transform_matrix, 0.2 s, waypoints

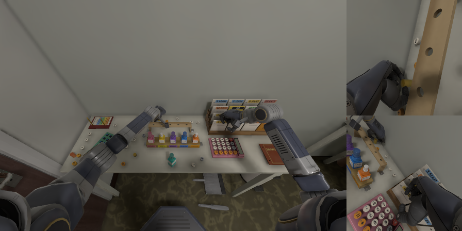R 520 -281 152, 0 0 -100, 91 42 0, 15, tips 18 25 107, 17 67 108, 7 44 74, -10 41 66, -21 39 60. L 690 105 22, 24 33 -91, -82 57 0, 7, tips 17 -30 106, 18 -61 108, 7 -43 72, -10 -40 64, -21 -39 57. Base. Head 0 48. Camera 113 -1 694, 67 0 -74, 0 -100 0
right matrix: -0.421 0.907 -0.003 0.520 0.907 0.421 -0.002 -0.281 0.000 -0.003 -1.000 0.152; gripper: 0.015; thumb: 0.018 0.025 0.107; index: 0.017 0.067 0.108; middle: 0.007 0.044 0.074; ring: -0.010 0.041 0.066; little: -0.021 0.039 0.060
left matrix: -0.523 -0.819 0.238 0.690 -0.749 0.574 0.332 0.105 -0.408 -0.005 -0.913 0.022; gripper: 0.007; thumb: 0.017 -0.030 0.106; index: 0.018 -0.061 0.108; middle: 0.007 -0.043 0.072; ring: -0.010 -0.040 0.064; little: -0.021 -0.039 0.057
base: 0.000 0.000 0.000
head: 0.001 0.837

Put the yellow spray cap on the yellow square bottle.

right matrix: -0.421 0.907 -0.003 0.520 0.907 0.421 -0.002 -0.281 -0.001 -0.003 -1.000 0.152; thumb: 0.018 0.026 0.107; little: -0.021 0.039 0.059
left matrix: -0.549 -0.798 0.248 0.684 -0.730 0.602 0.324 0.103 -0.408 -0.003 -0.913 0.059; gripper: 0.000; thumb: 0.018 -0.039 0.103; index: 0.020 -0.051 0.104; middle: 0.007 -0.043 0.069; ring: -0.010 -0.040 0.061; little: -0.020 -0.040 0.055
head: -0.001 0.837
